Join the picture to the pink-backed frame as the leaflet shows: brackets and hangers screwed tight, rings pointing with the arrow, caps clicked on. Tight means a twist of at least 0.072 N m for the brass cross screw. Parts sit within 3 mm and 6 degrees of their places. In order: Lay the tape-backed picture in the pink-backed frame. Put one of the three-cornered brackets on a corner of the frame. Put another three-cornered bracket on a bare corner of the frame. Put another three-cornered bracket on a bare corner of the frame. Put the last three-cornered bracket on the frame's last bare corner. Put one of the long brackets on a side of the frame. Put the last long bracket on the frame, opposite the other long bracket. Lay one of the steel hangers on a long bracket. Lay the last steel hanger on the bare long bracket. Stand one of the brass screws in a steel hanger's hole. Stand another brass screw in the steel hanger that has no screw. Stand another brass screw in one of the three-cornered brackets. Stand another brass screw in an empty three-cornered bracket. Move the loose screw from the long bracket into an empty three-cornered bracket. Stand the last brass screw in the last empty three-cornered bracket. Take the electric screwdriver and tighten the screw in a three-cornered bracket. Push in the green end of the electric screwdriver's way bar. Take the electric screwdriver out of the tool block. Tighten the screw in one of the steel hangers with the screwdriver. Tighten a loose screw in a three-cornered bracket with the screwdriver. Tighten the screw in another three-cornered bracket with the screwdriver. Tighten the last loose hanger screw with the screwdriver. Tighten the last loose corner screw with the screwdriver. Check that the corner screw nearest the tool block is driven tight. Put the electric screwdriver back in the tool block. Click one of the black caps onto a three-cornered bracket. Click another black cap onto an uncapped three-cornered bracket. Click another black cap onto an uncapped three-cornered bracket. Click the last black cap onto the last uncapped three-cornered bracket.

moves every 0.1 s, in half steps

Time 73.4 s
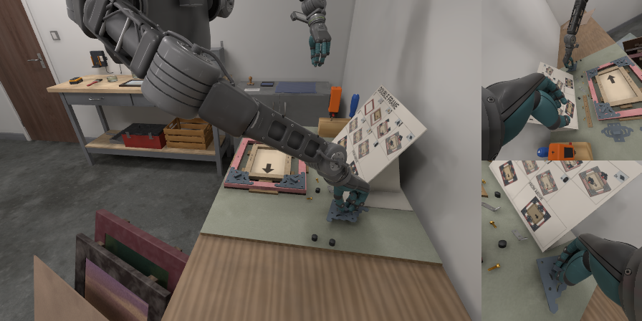C531 R566623386500600499595500531007t515536624i524558625m506558625r490542557e475523350 L572549512500600500486500599025t515473624i523434626m506433626r490460566e519431553

R430478595502494501500
R434482593500494500500
R438486595500494500500
R439488597500492500500e483524503
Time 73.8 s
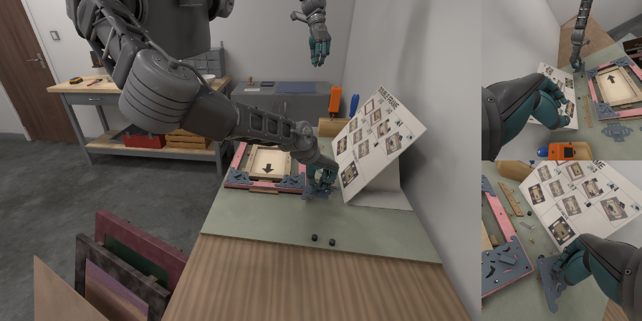C531 R552619405500600499594500535007t515536624i524558625m506558625r490542557e467527346 L572549512500600500486500599025t515473624i523434626m506433626r490460566e519431553

R438490598500492500500e490524508
R438492598500492500500e495528514
R440494599502494501500e498532521
R441492600502494501500e502532526
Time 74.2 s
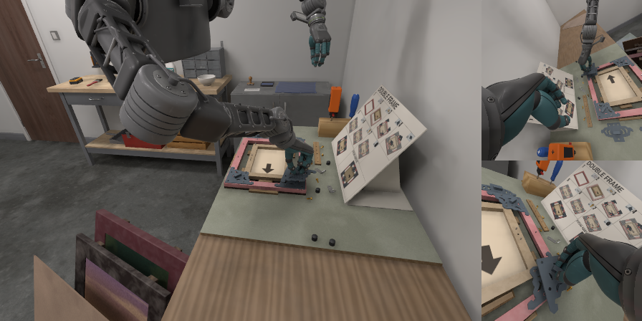C531 R539617426500600500592500540007t515536624i524558625m506558625r490542557e466533349 L572549512500600500486500599025t515473624i523434626m506433626r490460566e519431552

R441494600500494500500e506534533
R441498600500492500500
R443498602500492500500
R445498603500492500500
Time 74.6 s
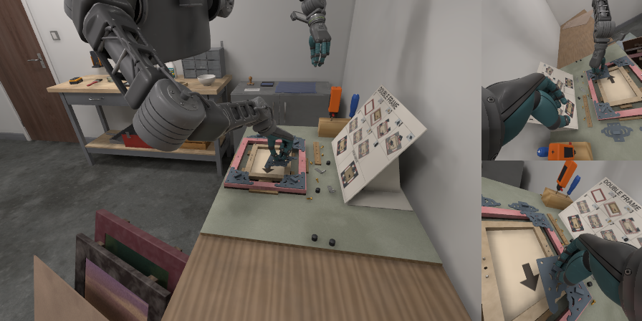C531 R527616447500600500590500544007t515536624i524558625m506558625r490542557e467541357 L572549512500600500486500599025t515473624i523434626m506433626r490460566e519431553

R445498603500494500500e518536556
R446500604500494500500
R449500603500494500500
R448502605500492500500
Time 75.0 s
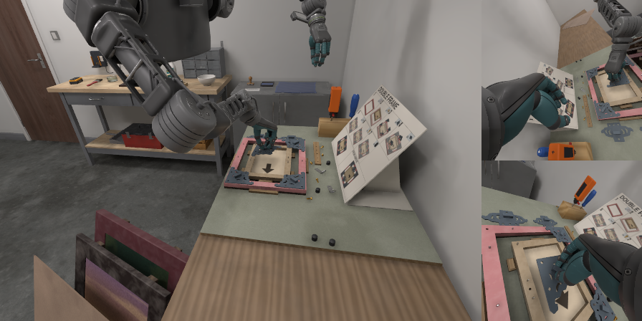C531 R516616468500600500588500548007t515536624i524558625m506558625r490542557e470549370 L572549512500600500486500599025t515473624i523434626m506433626r490460566e519431552

R451504604500492500500e514530579
R454506604500494500500e513526584
R464510603500494500500e510524589
R471514599502494501500e494532588
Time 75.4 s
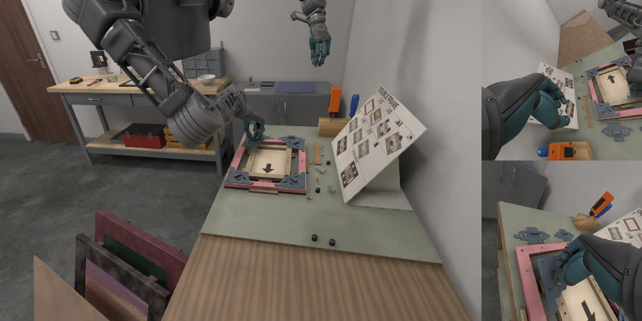C531 R507617490500600500585500553007t515536624i524558625m506558625r490542557e472555387 L572549512500600500486500599025t515473624i523434626m506433626r490460566e519431552

R487518576e477534574
R498518552500498500500e467530555
R503514524e479518531
R502506508
